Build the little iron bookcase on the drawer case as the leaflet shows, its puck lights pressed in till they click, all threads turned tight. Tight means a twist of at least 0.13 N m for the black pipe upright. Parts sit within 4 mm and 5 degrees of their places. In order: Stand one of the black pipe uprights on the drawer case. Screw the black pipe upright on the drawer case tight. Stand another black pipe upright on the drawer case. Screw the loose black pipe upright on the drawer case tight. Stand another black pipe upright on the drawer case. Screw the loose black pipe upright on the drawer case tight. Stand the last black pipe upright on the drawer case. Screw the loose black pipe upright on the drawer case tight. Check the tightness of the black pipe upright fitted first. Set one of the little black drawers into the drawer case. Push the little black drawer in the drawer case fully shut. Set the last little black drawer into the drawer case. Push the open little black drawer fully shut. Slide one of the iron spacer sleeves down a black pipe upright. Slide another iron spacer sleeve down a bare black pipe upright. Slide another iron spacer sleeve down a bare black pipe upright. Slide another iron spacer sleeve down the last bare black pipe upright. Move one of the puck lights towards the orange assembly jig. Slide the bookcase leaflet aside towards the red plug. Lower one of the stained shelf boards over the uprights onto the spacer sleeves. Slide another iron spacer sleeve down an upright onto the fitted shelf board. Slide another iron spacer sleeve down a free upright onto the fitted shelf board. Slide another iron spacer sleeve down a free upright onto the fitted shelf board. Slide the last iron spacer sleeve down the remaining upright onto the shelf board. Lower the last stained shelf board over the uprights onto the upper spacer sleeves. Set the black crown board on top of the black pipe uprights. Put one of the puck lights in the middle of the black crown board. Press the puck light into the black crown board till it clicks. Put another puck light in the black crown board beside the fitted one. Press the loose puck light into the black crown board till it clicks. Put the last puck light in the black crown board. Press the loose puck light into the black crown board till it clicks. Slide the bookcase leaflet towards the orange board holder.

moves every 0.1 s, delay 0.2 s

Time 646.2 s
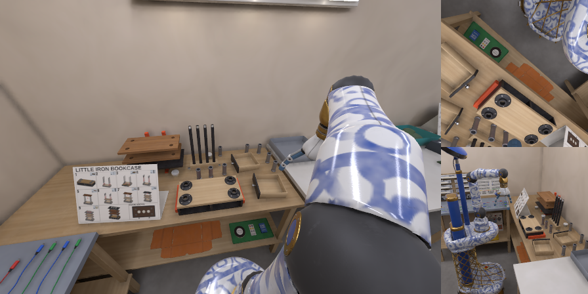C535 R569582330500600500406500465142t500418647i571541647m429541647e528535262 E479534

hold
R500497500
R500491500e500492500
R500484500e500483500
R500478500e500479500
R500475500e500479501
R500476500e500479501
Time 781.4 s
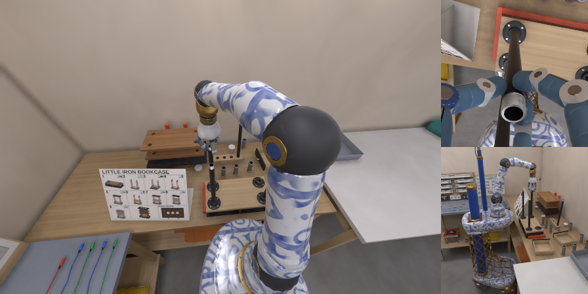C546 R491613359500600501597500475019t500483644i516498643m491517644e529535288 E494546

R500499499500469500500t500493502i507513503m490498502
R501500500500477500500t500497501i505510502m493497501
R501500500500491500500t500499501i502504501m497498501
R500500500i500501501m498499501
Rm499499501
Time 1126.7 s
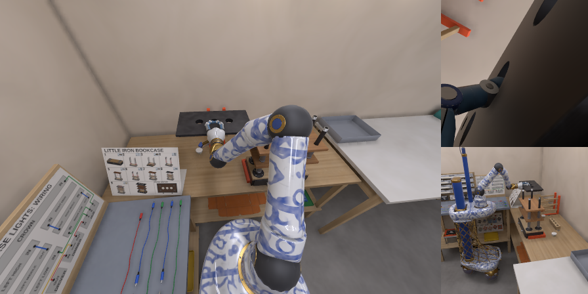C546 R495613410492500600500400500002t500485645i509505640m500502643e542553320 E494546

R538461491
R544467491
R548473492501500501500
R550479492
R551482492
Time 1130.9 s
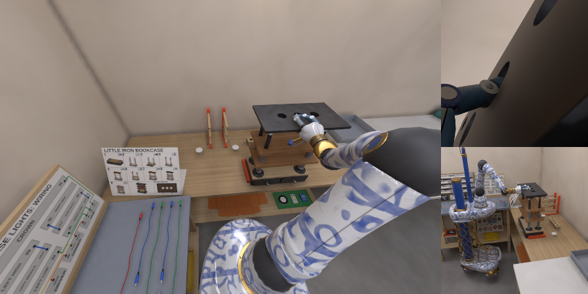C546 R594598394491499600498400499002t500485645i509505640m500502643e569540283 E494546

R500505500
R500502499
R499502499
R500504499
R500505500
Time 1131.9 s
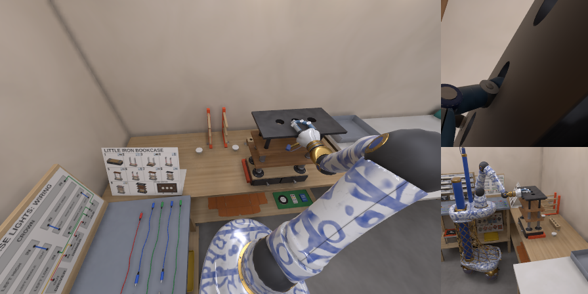C546 R594605394491499600498400499002t500485645i509505640m500502643e574543286 E494546

R500504500
R500503499
hold
hold
R500501499500500500500t500516491i487492491m518490486
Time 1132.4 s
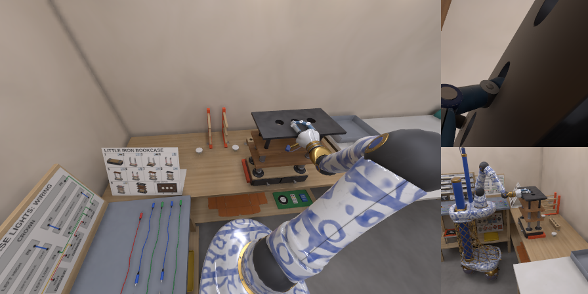C546 R594606395491500600497400499002t500485645i509505640m500502643e574544287 E494546

R499499498t500499500i500499500m501500500
Ri501500500m500499500
Rt500499500m500500499
Rt500500499i501500499m500499498
Rt500499499i502500499m499500498
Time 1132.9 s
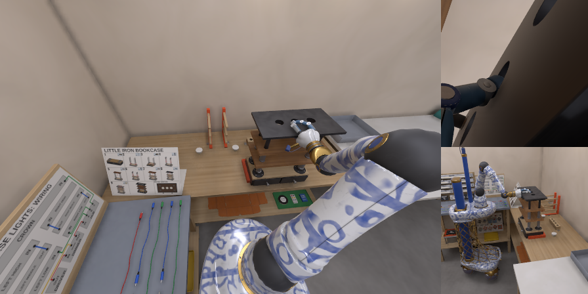C546 R593606394491500600497400499008t500482646i511507641m498505645e574543287 E494546

Rt500492499i510505502m487505500
Rt500483500i520510505m473512501
Rt500478501i529515505m464517500
Rt500483501i532517502m473514501
Rt500492501i514508501m486507501
Rt500499500i501501500m498501501
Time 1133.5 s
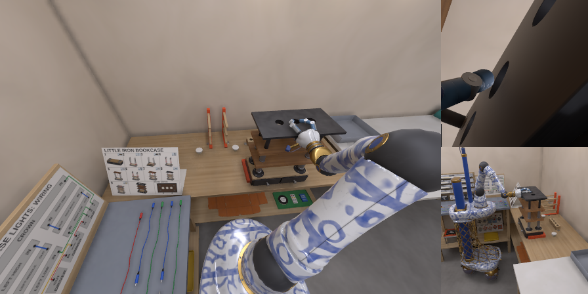C546 R593606394491500600497400500048t500465646i528516645m475515645e574543287 E494546

R500499500500500501500i493496500m502499501
R500499499i493496500m502499501
R501500494
R502500487
R502499476
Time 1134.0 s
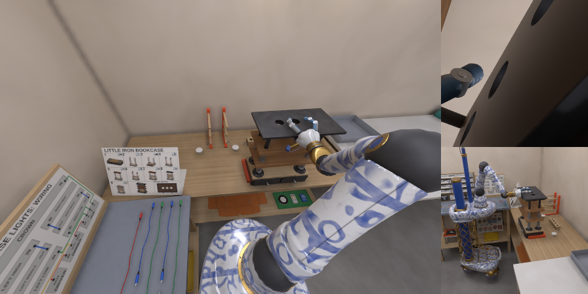C546 R593605394491500600498400500070t500458646i539522646m463521646e574543286 E494546

R503499466
R504499462
R504500462
R503500462500500499500
R503500464
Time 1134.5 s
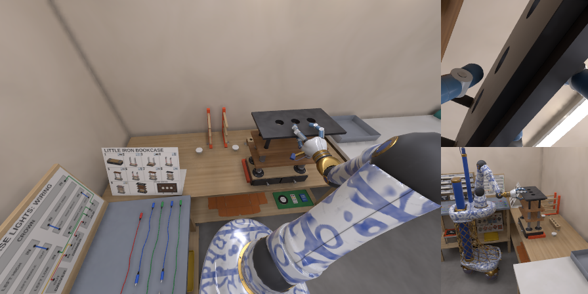C546 R595605380491500600498400500068t500458646i537521646m463521647e570540280 E494546

R503500471
R502500482
R501500492
hold
hold
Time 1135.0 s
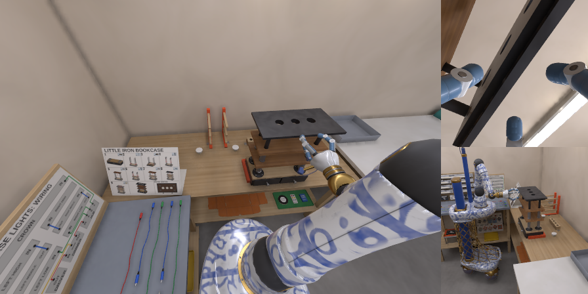C546 R596605363492500600497400500068t500458646i537521646m463521647e566537274 E494546

hold
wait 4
B501499500
B502494500
B504487500
B506480500
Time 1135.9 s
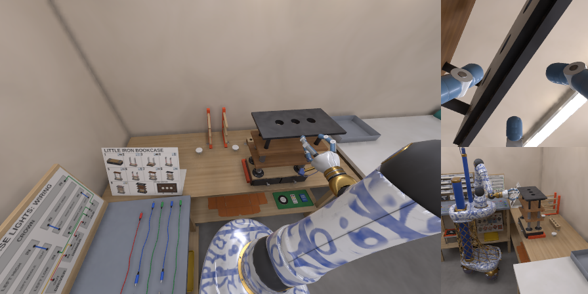C546 R596605363491500600497400500068t500458646i537521646m463521647e567537274 E494546

B507473500
B509466500
B511461500
R501501501 B512455500
B513450500
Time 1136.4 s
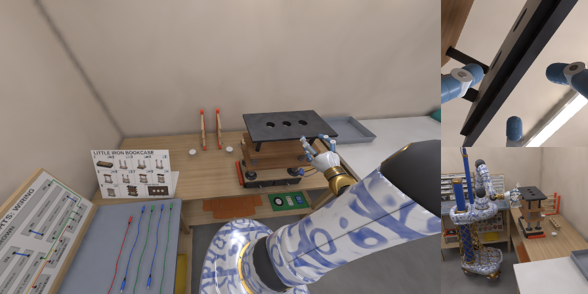C546 R596605363491500600497400500068t500458646i537521646m463521647e565537273 E494546

B515447500
B516443500
B517439500
B517436500
B517436499
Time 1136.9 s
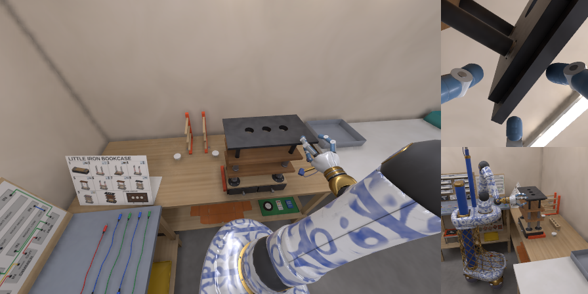C546 R597606363491500600497400500068t500458646i537521646m463521647e564537273 E494546

B518435500
B518436500
B518437500
B517438500
B516440500
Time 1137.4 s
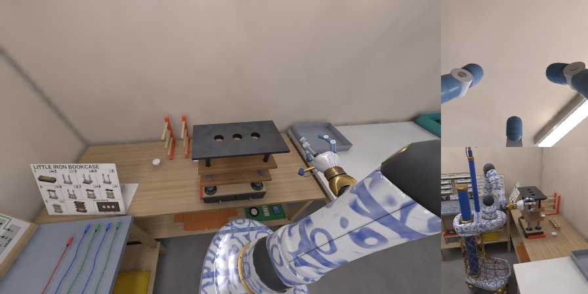C546 R597606363491500600497400500068t500458646i537521646m463521647e564537273 E494546

B515444500
B514448500
B513453499
B512459499
B510464500
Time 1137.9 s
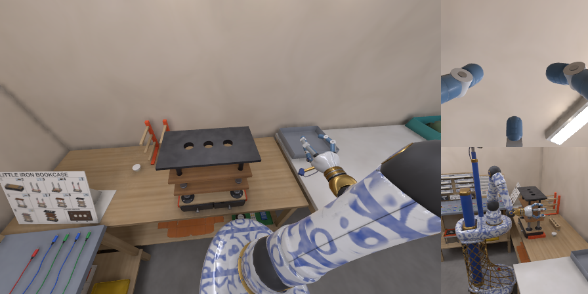C546 R596606363491500600497400500068t500458646i537521646m463521647e564537273 E494546

B508469500
B506477500
B505484500
B503491500
hold
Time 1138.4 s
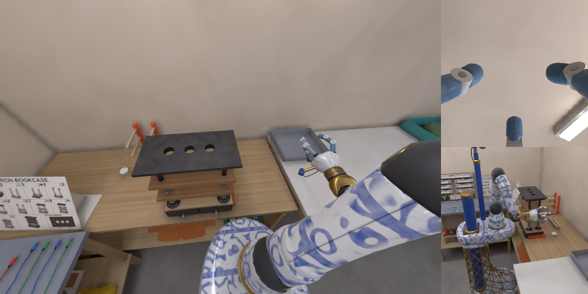C546 R596606363491500600497400500068t500458646i537521646m463521647e566537274 E494546

hold
hold
hold
hold
hold
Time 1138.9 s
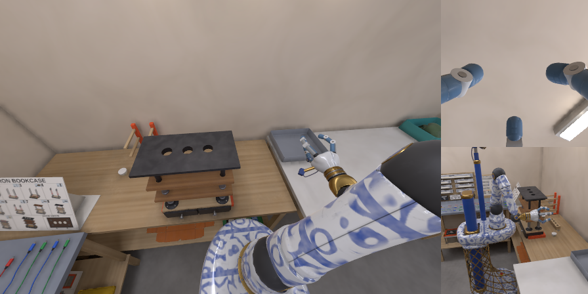C546 R596606363491500600497400500068t500458646i537521646m463521647e567537274 E494546

R494502509498499501500
R488506518496498503500
R478510528494497505500
R471513533491496507500
R466515536489496507500
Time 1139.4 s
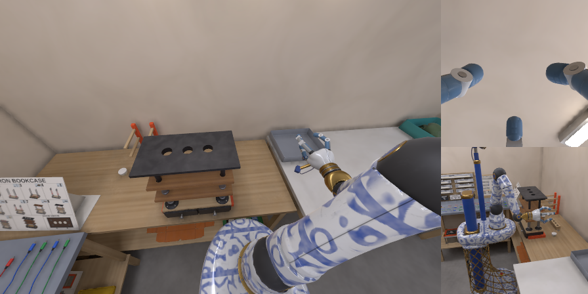C546 R593608368489504599500400504068t500458646i537521646m463521647e567537275 E494546

R466515536488497507500
R466515537488498507500
R466515537488498506500
R465515536487498506500
R466516535487498506500
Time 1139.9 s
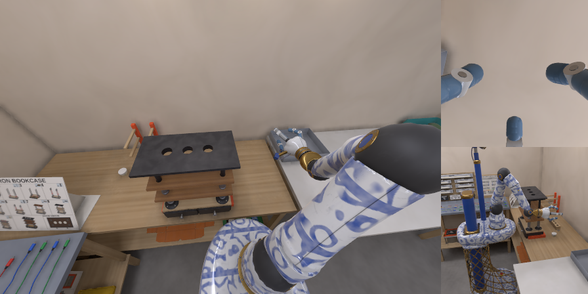C546 R575616388481521596513404523068t500458646i537521646m463521647e564538283 E494546

R465519534486498506500
R466523532485499506500
R468526528484499506500
R469528524483499506500
R472530520482500506500e515519523
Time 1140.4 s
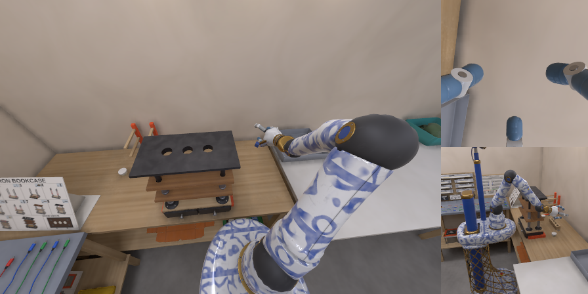C546 R556628406474542587522415547068t500458646i537521646m463521647e565542295 E494546

R472533516481501505500e524525522
R475534513482502503500e545540520
R479530511484502503500e552552519
R481527507484503503500e536548521
R478529503482503502500e512537525
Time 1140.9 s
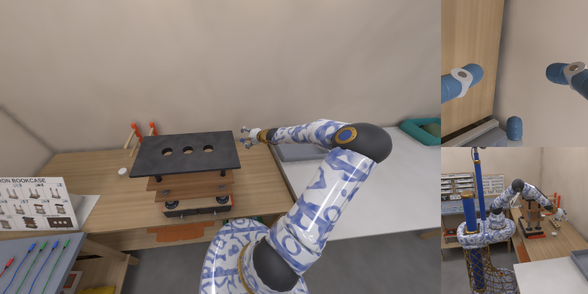C546 R541646416471565570530437572068t500458646i537521646m463521647e577556307 E494546

R478530501482503500500
R479530498482503500500
R480528495483504499500
R480527494483505497500
R481525493483506496500
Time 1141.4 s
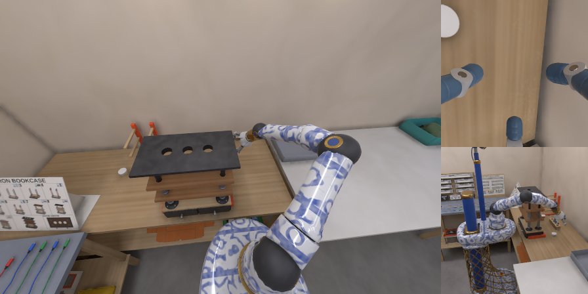C546 R530663416472584547537464586068t500458646i537521646m463521647e584575321 E494546

R481525491484506495500
R481524490484506494500e473514522
R481524488485507493500e472515521
R482525488485507492500
R483523488486507491500
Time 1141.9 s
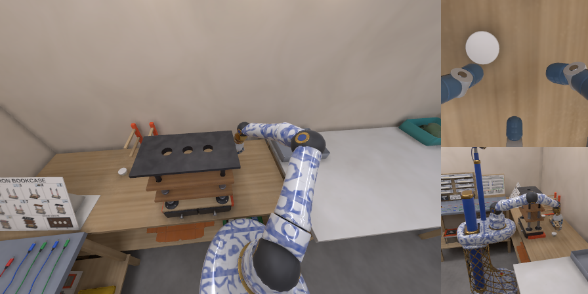C546 R519677410483596521545489589068t500458646i537521646m463521647e571582333 E494546

R485518490490505492500
R490512493493504494500
R495506496
hold
R500500499500500499500
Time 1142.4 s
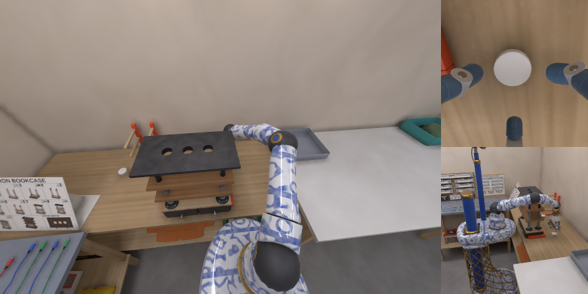C546 R512687405497600502553500585068t500458646i537521646m463521647e556589342 E494546

hold
hold
R500503500
R500507500
R499514501
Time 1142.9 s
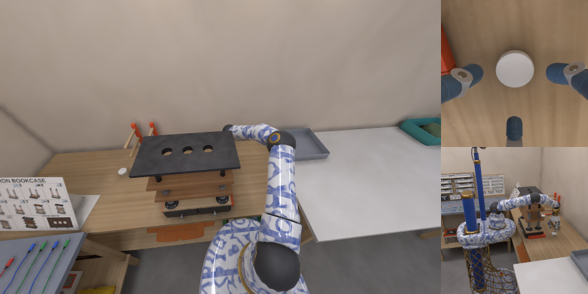C546 R512687404498600502553499585068t500458646i537521646m463521647e555589342 E494546

R499519501
R500521500
R501520500
R500516500e500512503
R500510500e501510503
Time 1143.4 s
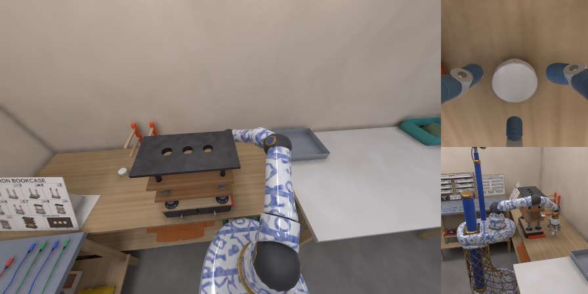C546 R512696405498600502553499585068t500458646i537521646m463521647e553594344 E494546

R500505500500499500500
hold
hold
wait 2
Rt500502500i498499500m502499500
Rt500507500i493496500m507496500
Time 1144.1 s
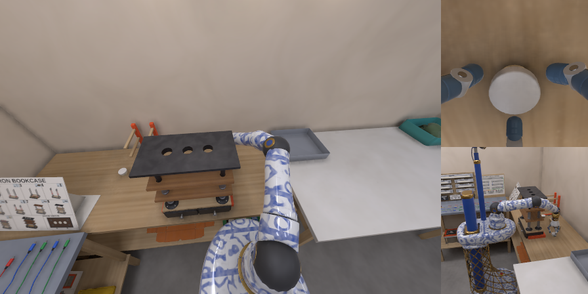C546 R512701405498600502552499585068t500458646i537521646m463521647e553598345 E494546

Rt500511500i490494500m510494500
Rt500511500i490494500m510494500
Rt500511500i490494500m511494500
R500500500500501500500t500503500i496498499m505497499
Rt500515494i480489491m520488490
Rt500527486i466481478m534480477
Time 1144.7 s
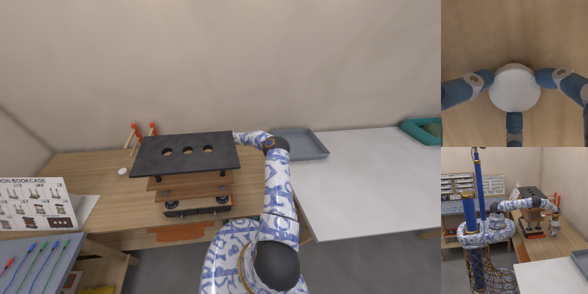C546 R512700405498600502552499585046t500470647i527515647m473516647e553598345 E494546

Rt500533481i460478471m540477470
R500498500t500532482i461478472m539477471
R500493500499500499500t500531483
R500486500498500498500
R499475500t500529484i465481475m538474471
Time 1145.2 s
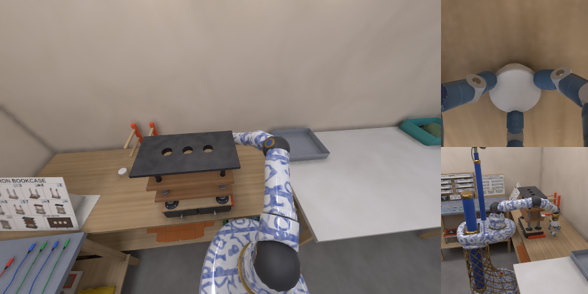C546 R512700405498600502553499585041t500473645i525514646m475516646e553598345 E494546

R499464499499502499500
R500455499500504499500
R499450499500507500500e502472490
R499448498500508500500i464481474m536473471e502474490
R500448499499509500500e500475489
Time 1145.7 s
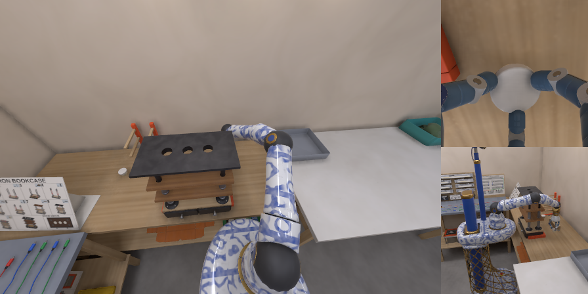C546 R512685405501600501555499583039t500473645i523513645m476517646e552588342 E494546

R499447499499509500500e497476489
R498447499500509499500e496477489
R498448498500509499500
R499447499499509500500
R499447499499508500500i464482474m536472471
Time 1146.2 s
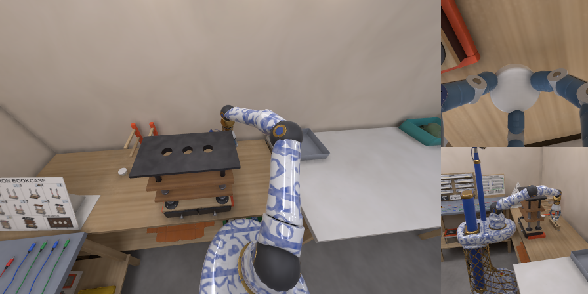C546 R511656404501600501568499573039t500473645i523513645m476516646e552574336 E494546

R499447498500508500500
R498448497500509500500e491487492
R498448497500509500500e489490494
R496449494500509499500e487489493
R493449489500509499500i466482475
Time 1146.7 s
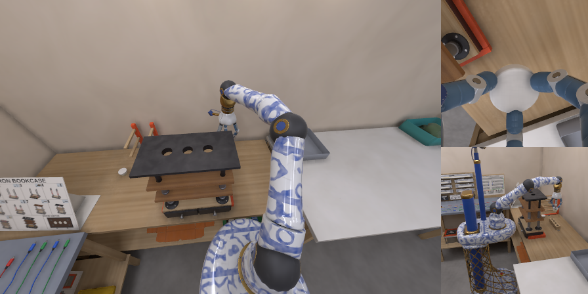C546 R510627403500600501579499561039t500473645i522513645m474515646e548564330 E494546

R491451484500509500500
R488454480500508500500
R486457474499507500500
R484460470499507500500
R482465467500507499500
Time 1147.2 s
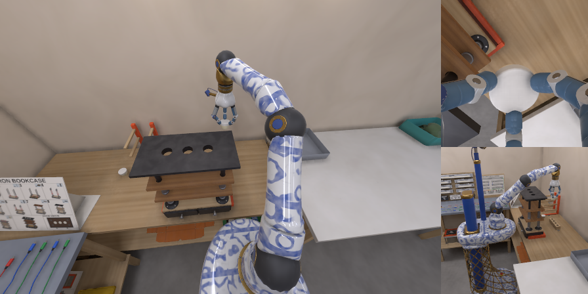C546 R506600396501600502588498547039t500473645i521514645m474514646e541556324 E494546

R480469464500507499500e495484480
R478472461499506500500
R478476460499507500500i467481476
R476482459500510500500
R474490459500513500500
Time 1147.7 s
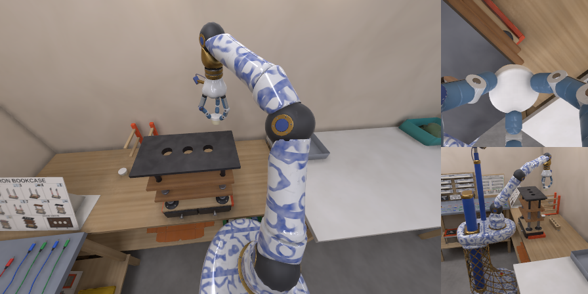C546 R496581377501600502594498535039t500473645i521514645m474514646e538546312 E494546

R473499462499515501500
R474507466499517501500
R477513472500518501500
R479518476500518500500
R480522480500518500500
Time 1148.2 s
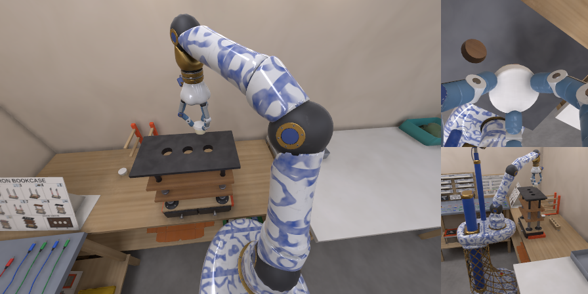C546 R482578356502600502599498511039t500473645i521514645m474514646e534538298 E494546

R482523484501517501500
R487518488501513501500
R492512492500509501500t499530484i468480477m538475471
R496507497
R499502499500501500500t499530484m539475470
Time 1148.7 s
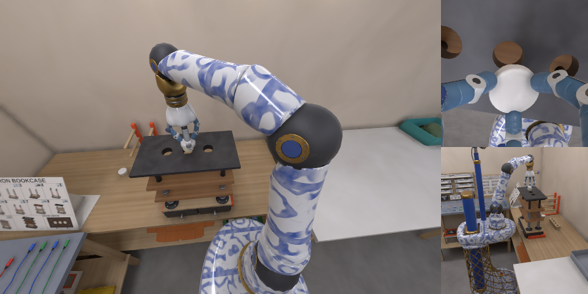C546 R472588346502600503598498479039t500473645i521514645m473514646e531535291 E494546

hold
Rt499530484m539474469
R500500501
R498501504502500499500e501502506
R497501507504500497500
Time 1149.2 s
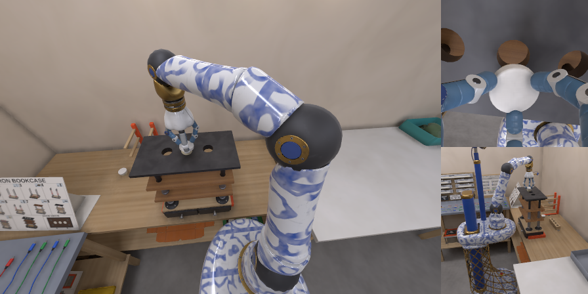C546 R471590345502600503597499475039t500473645i522513645m474515646e531535291 E494546

R497502509505500496500
R497502508506500496500
R498503506505500496500
R499505505503500497500
R499505503
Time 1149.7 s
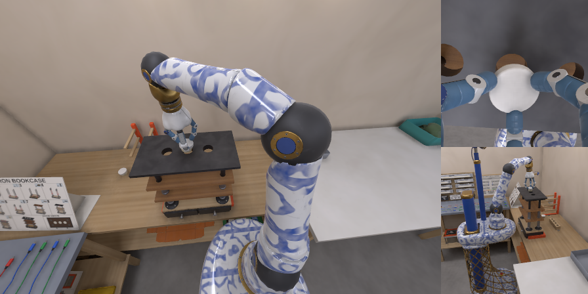C546 R469591348507599510597495475039t500473645i522513645m474515646e530537294 E494546

R500504501501500500500
R500504500
R500505499
R500506499t499530484i468481478m539473469
R501505500
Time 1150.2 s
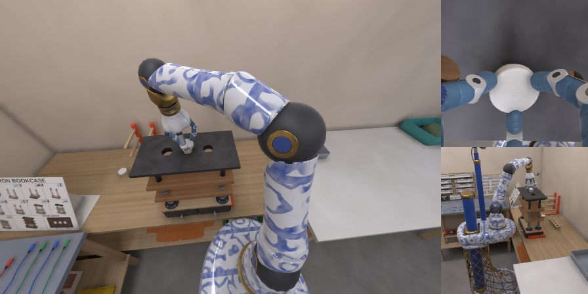C546 R469594350510599513597494475039t500473645i522513645m474515646e529537295 E494546

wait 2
R500500500
hold
R500501500t499524489i475485485m531479480
R500504500t500508497i491495496m512492495
R500507500t500499500i501500500m500500501
